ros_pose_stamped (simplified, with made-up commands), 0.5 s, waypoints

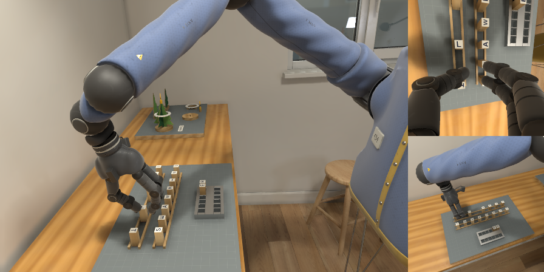R 768 83 117, -24 -20 -95, -97 8 23, 23, tips 0 -23 176, 15 22 178, -15 22 178. Base. Camera 558 710 543, 7 -93 -37, -100 -5 -6
pose: {position: {x: 0.7677, y: 0.0830, z: 0.1172}, orientation: {x: 0.678, y: -0.718, z: -0.012, w: 0.158}}
gripper: {position: 0.0225}
thumb: {thumb_x: 0.0000, thumb_y: -0.0232, thumb_z: 0.1763}
index: {index_x: 0.0152, index_y: 0.0218, index_z: 0.1781}
middle: {middle_x: -0.0152, middle_y: 0.0218, middle_z: 0.1782}
base: {forward: 0.0000, left: 0.0000, turn_left: 0.000}

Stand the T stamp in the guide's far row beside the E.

pose: {position: {x: 0.7954, y: 0.1150, z: 0.0989}, orientation: {x: 0.840, y: -0.529, z: 0.005, w: 0.120}}
gripper: {position: 0.0228}
thumb: {thumb_x: 0.0000, thumb_y: -0.0233, thumb_z: 0.1763}
index: {index_x: 0.0152, index_y: 0.0222, index_z: 0.1784}
middle: {middle_x: -0.0152, middle_y: 0.0219, middle_z: 0.1782}
base: {forward: -0.0001, left: 0.0001, turn_left: 0.001}
